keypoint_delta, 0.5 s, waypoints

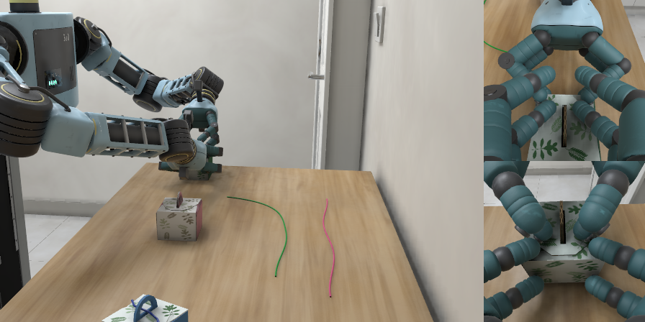R -104 350 1205, 10 46 88, 99 0 -12, 35, tips 18 -26 110, 19 26 110, -19 26 110, -19 -26 110. L -104 305 1210, -7 50 -86, -100 0 8, 16, tips 19 17 131, 19 -16 131, -19 -16 131, -19 16 131. Base. Camera 1237, 0 27 96, 100 -1 0

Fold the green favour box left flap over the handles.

R499492493506500498494500500t500503499i500496499m500496499r500503499 L500491501517498499485499502t500490496i500516493m500515493r500485494 B500500500
